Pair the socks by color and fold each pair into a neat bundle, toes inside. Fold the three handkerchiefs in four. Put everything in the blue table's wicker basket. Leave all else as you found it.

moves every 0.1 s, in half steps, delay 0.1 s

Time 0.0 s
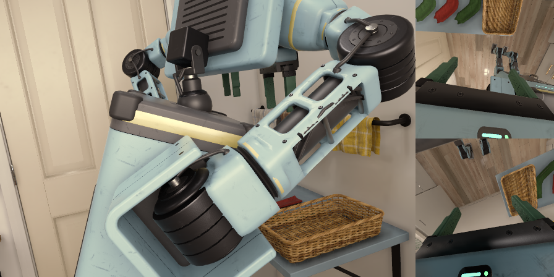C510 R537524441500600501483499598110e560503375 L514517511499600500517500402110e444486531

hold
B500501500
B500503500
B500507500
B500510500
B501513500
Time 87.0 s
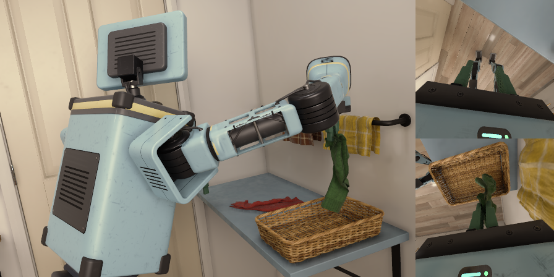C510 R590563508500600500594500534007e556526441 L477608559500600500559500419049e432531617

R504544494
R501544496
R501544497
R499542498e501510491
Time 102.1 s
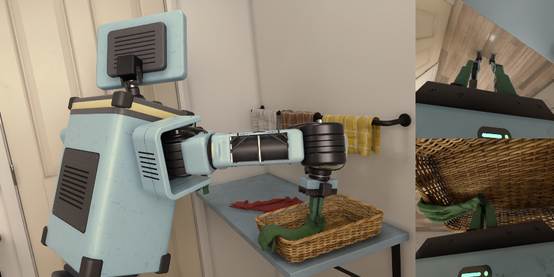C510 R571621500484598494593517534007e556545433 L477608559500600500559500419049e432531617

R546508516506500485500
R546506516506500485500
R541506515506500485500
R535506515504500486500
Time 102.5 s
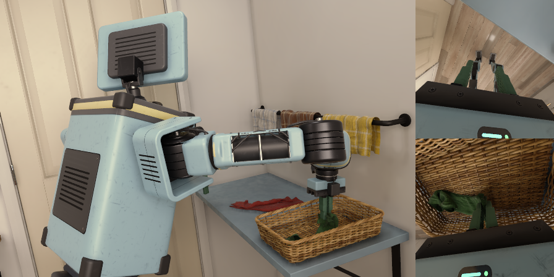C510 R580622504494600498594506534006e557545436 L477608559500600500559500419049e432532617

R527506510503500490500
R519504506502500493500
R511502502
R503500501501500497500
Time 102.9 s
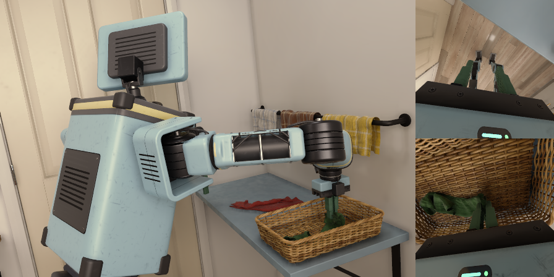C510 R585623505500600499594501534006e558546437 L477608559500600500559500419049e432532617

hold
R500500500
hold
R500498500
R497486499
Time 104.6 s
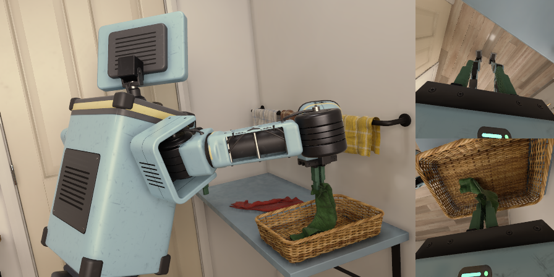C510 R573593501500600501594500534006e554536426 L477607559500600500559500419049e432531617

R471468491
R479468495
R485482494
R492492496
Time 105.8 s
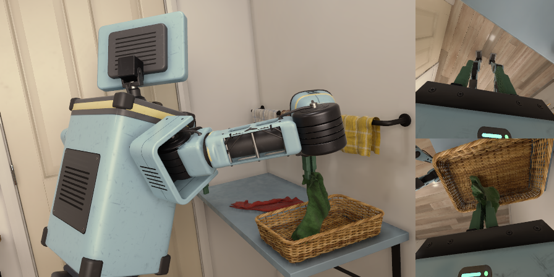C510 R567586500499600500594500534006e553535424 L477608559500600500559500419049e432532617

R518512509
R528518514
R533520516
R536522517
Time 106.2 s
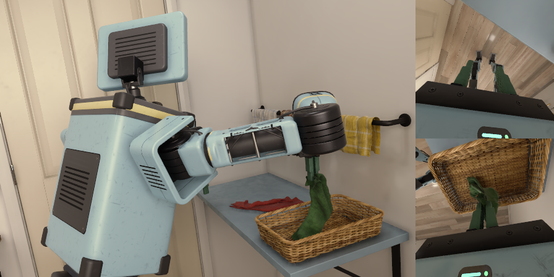C510 R572589502499600500594501534006e554535428 L477608559500600500559500419049e432532617

R536524517
R533526516499500498500
R531526517
R533526516502500495500
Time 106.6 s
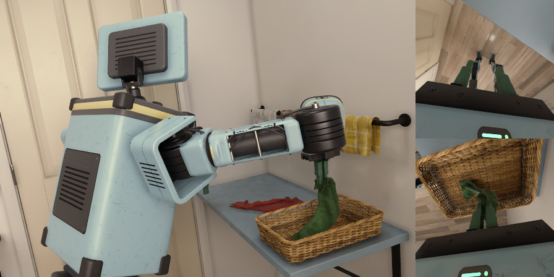C510 R579595505500600499594501534006e556537433 L477608559500600500559500419049e432532617

R534528518504500492500e504502518
R532530519504500488500e503500516
R530530519504500488500
R529534517504500488500
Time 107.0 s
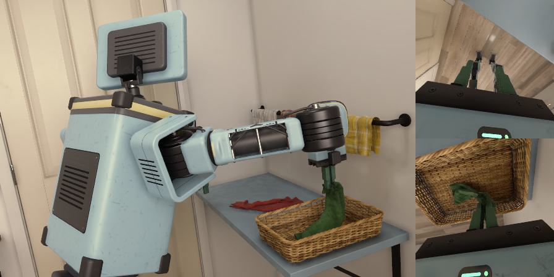C510 R587601509506600502594494534006e557538437 L477608559500600500559500419049e432531617

R530530519506500487500
R530532519504500488500
R529532517504500488500
R529532515504500486500
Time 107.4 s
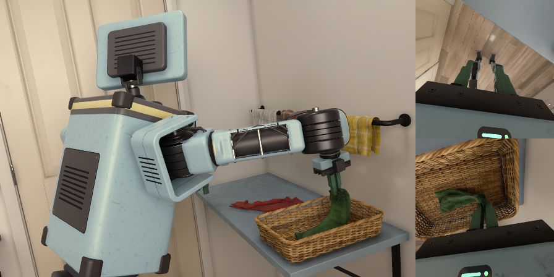C510 R593608513515599505593485534006e558541440 L477608559500600500559500419049e432531617

R530532513506500485500
R532532512506500487500
R531532510506500487500
R527530510504500488500
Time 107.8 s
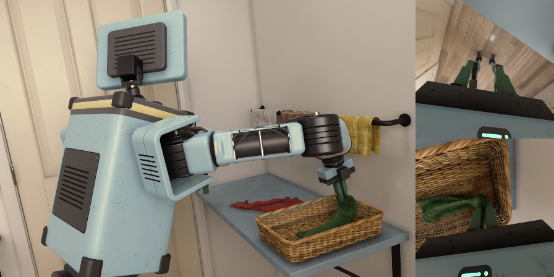C510 R600615516524597509591475533006e558544443 L477608559500600500559500419049e432531617

R524528509504500488500
R520522508503500490500
R512516504502500493500
R507508502
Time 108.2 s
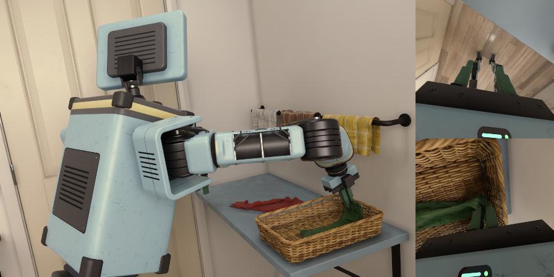C510 R605621518531594511589467532006e559546444 L477608559500600500559500419049e432531617

hold
hold
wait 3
R504504499502500499500
R508510497501500497500
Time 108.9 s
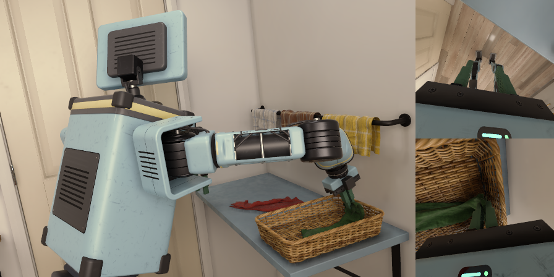C510 R605621518532594511588466532006e559547444 L477608559500600500559500419049e432531617

R507516495502500495500
R504516494
R499514492501500497500
R495510491
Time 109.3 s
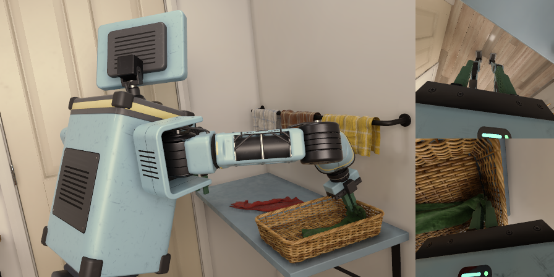C510 R607625517535593513587463532006e558548443 L477608559500600500559500419049e432531617

R486508490
R482506489501500497500
R482506489502500495500
R483506489504500492500e497496480
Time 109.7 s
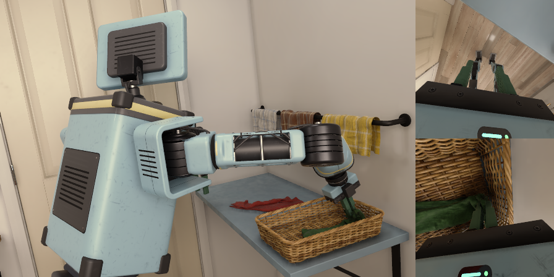C510 R603626515536592513587461531006e558548440 L477608559500600500559500419049e432531617

R486508490503500490500
R487506492502500489500
R487506492503500490500
R487508492504500492500
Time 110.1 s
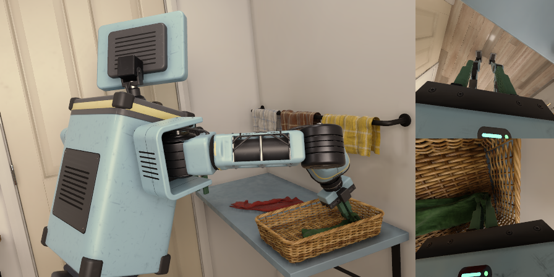C510 R600628513543589516583454531006e557548436 L477608559500600500559500419049e432531617

R490506495504500492500
R493502498
R497500499501500497500
hold
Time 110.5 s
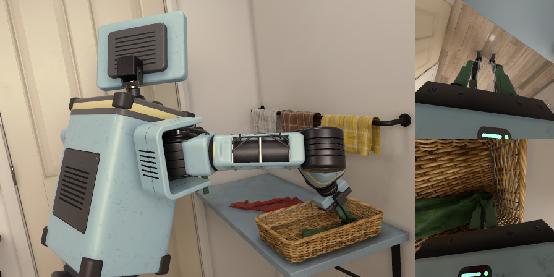C510 R598629512547587517582450530006e557549434 L477608559500600500559500419049e432531617

hold
R500500500
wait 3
R500502500
R497506499
R495508498
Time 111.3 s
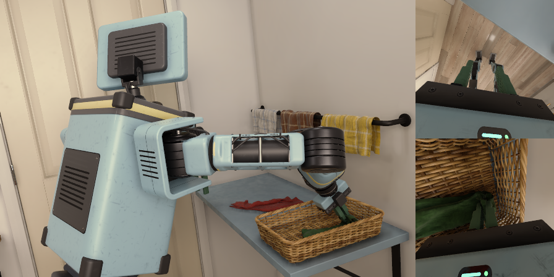C510 R598629512547586518581450529006e557550434 L477608559500600500559500419049e432531617

R495510498
R495510498
R495510498498500501500
R495510498
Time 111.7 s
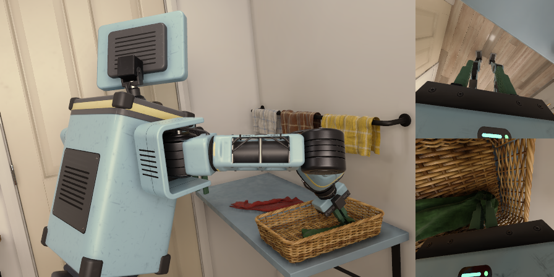C510 R597631511547587517581450530006e557550434 L477608559500600500559500419049e432531617

R497510497
R495510498
R495510498
R497508499
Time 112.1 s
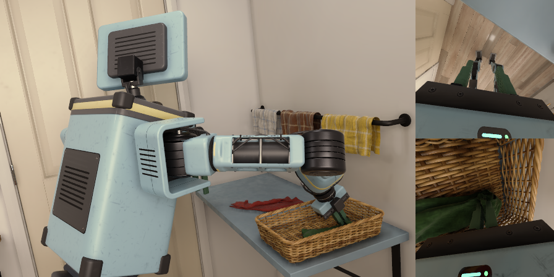C510 R596633511547587517581450530006e557551434 L477608559500600500559500419049e432531617

hold
R500502500
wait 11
R497494497500500500516
R490486495500500500520
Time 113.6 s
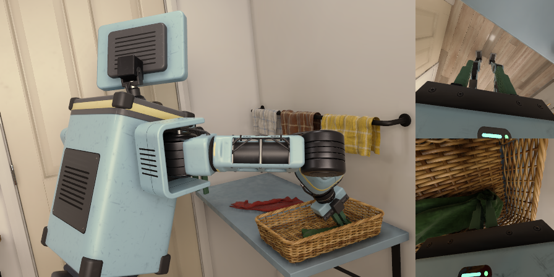C510 R596634511547587517581450530006e556551434 L477608559500600500559500419049e432531617

R481484494
R472486493500502500506
R470484492500504506500
R471482491500506513500
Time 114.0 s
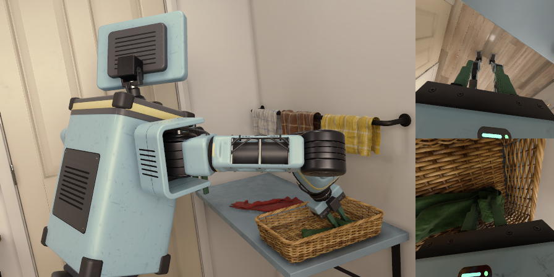C510 R591631509546587517582451529028e556550430 L477608559500600500559500419049e432531617

R475480494498510518500
R475480496496512520500
R476480498497514522500e502482506
R475482496497514522500
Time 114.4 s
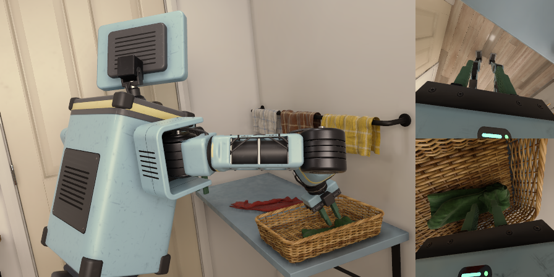C510 R585626508535593512590463523028e556547430 L477608559500600500559500419049e432531617

R473488497496512520500
R471496495496512520500
R470500493496512520500
R468504492496510518500
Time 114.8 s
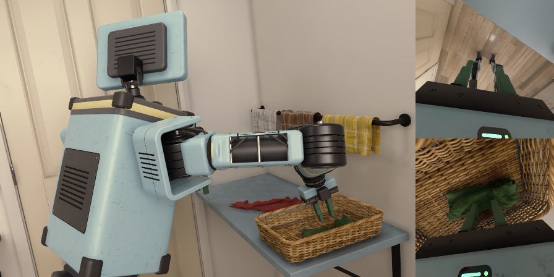C510 R579624507521597507596478514028e556546431 L477608559500600500559500419049e432531617

R463508492494510519500
R461508490494510519500
R463510492495508517500
R466512493496508514500
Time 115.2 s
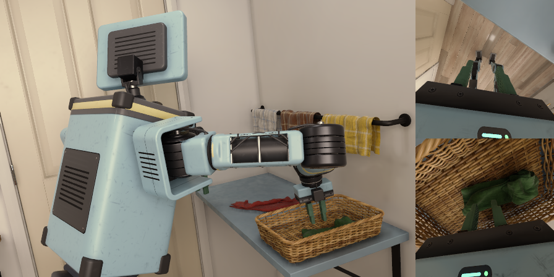C510 R571626505508600502599492508028e556547431 L477608559500600500559500419049e432531617

R473512495496506512500
R479508495496504508500
hold
R497502499
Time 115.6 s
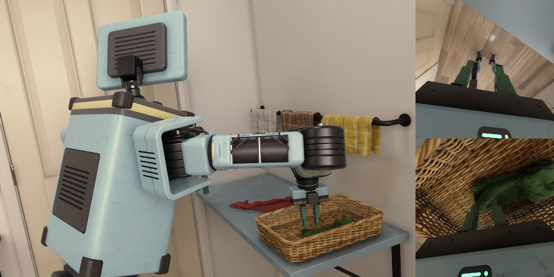C510 R566628504500600500600500504028e556548432 L477608559500600500559500419049e432531617

hold
hold
R502510499500500500503
R504518501501500497500
R505520502501500496500
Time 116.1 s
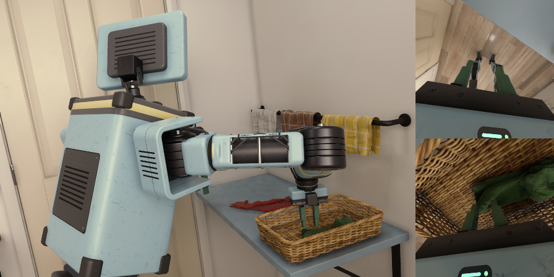C510 R566629504501600500600499504031e556549432 L477608559500600500559500419049e432531617

R505520502501500496500
R505520502501500496500
R507518502501500496500
R504512501
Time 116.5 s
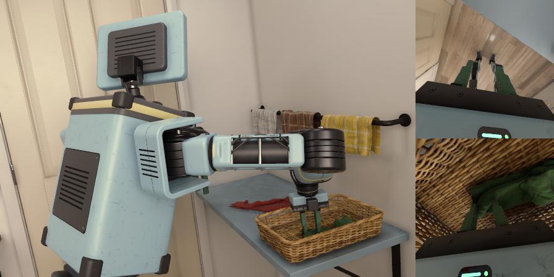C510 R567634504504600500600496504031e556550433 L477608559500600500559500419049e432531617

hold
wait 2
R500500500
R500504500
R500506500
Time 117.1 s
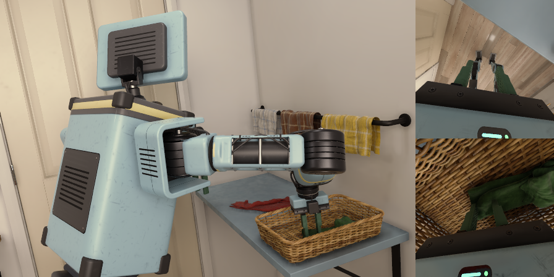C510 R567635504505600500600495504031e556550433 L477608559500600500559500419049e432531617

R500506500
R500506500
R500506500
R500506500
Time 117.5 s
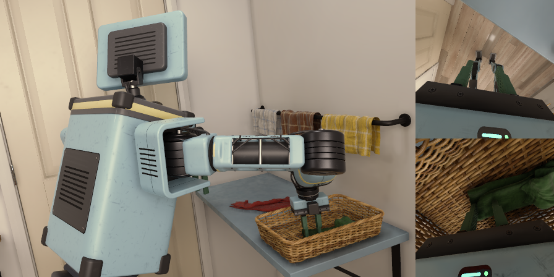C510 R568636504505600500600495504031e556551434 L477608559500600500559500419049e432531617

R500506500
R500506500
hold
hold
R502504499500500500495
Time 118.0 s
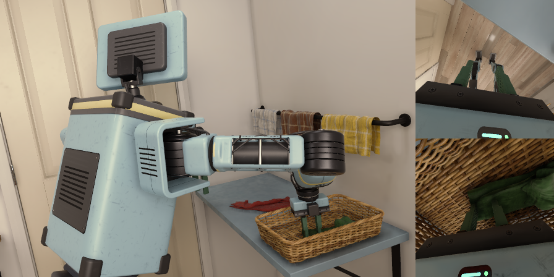C510 R567637504505600500600495504031e556551434 L477608559500600500559500419049e432531617

hold
R502506499
hold
R502504499499500498495
hold
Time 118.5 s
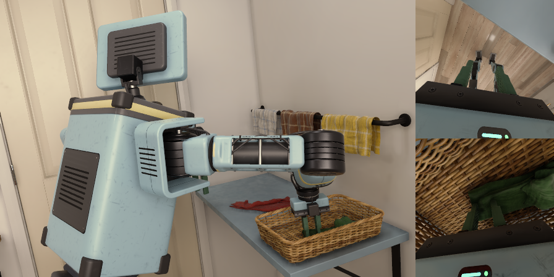C510 R568637504504600500600496504022e557551434 L477608559500600500559500419049e432531617

R502506499
hold
R504506499500500500495
hold
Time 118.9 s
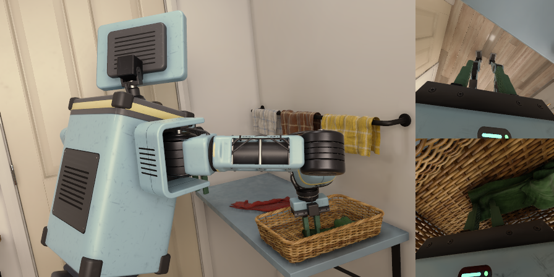C510 R568637504505600500600495504017e557551434 L477608559500600500559500419049e432531617

hold
R502504499
R502504499500500500495
R504506501
hold
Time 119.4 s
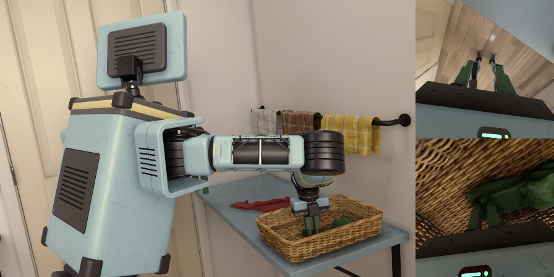C510 R568637504505600500600495504012e557551434 L477608559500600500559500419049e432531617

hold
R502506499502500499497
R502506499502500499505
R502506499500500500509
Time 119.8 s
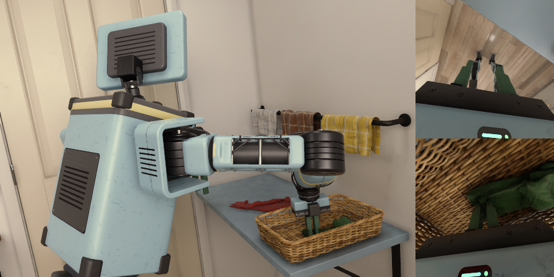C510 R568637504505600501600495504008e556551434 L477608559500600500559500419049e432531617

hold
R502504499500502500497
hold
R504506499500500500500
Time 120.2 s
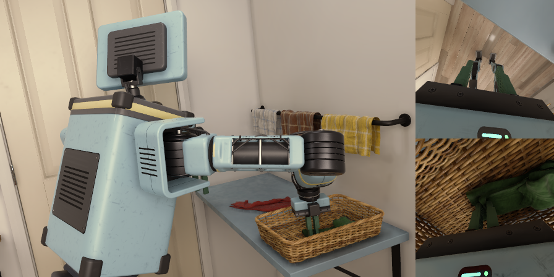C510 R568637504505600501600495503009e556551434 L477608559500600500559500419049e432531617

hold
R502506499500500500504
hold
hold
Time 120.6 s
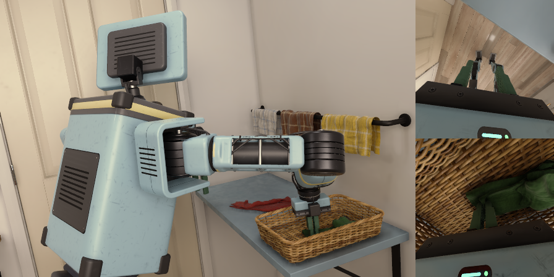C510 R569637504505600501600495504006e556551434 L477608559500600500559500419049e432531617

R502504499500500500508
R502506499500500500490
R502506499
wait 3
R502504499
hold
R502506499
hold
hold
R502498499
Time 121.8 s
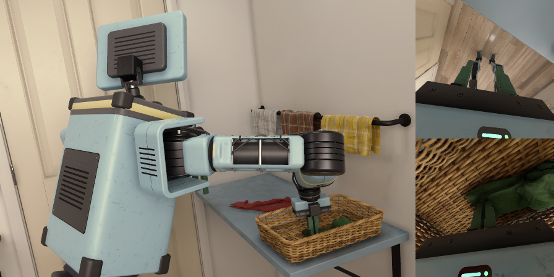C510 R569637504505600501600495504004e556551434 L477608559500600500559500419049e432531617

R502488499
R506478500499502498500
R509470501
R509470501498498501500
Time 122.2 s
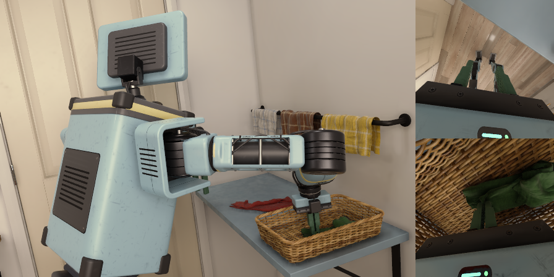C510 R570632504506600500600494503004e556550433 L477608559500600500559500419049e432531617

R511472502499496503500
R518474502499496504500
R522478503499494504500
R522482503499494504500
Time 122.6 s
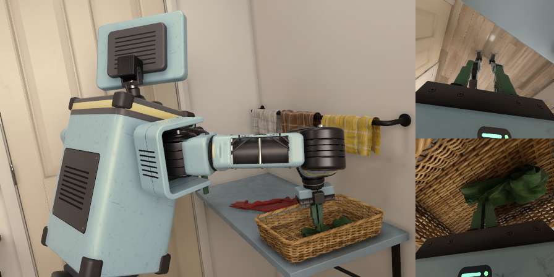C510 R573627505503600500600497507004e556548433 L477608559500600500559500419049e432531617

R523484505499494504500
R520488504
R513492502501498502500
R507496502501498502500
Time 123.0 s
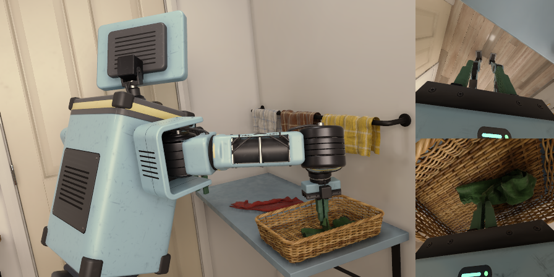C510 R577624505500600500600500510004e557548434 L477608559500600500559500419049e432531617

hold
R500502500
hold
hold
